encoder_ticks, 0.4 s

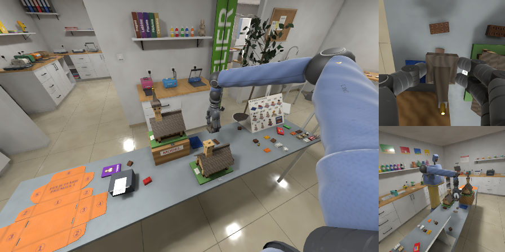R joints 109 43 -120 94 -73 12 -50, 821 -351 183, 0 0 -100, -99 -14 0, 48, tips 0 -36 176, 15 34 178, -15 34 178. Torso joints 674. Base. Camera 142 -26 763, 77 -18 -61, -23 -97 0
3286,2538,686,3112,1220,2186,1484,48,0,-36,176,15,34,178,-15,34,178,674,0,0,2048

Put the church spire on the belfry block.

3362,2602,707,3292,1162,2200,1578,33,0,-7,166,15,10,171,-15,10,171,674,0,0,2048
